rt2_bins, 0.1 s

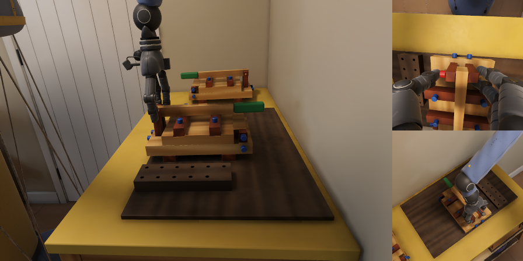R 599 -213 138, -2 -8 -100, 26 96 -8, 73, tips 0 -49 176, 15 51 178, -15 43 178. Base. Camera 605 -980 394, 12 91 -40, 98 -17 -8

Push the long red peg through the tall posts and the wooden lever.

0 128 128 128 128 128 128 158 128 129 128 128 128 128 128 127 128 128 128 128
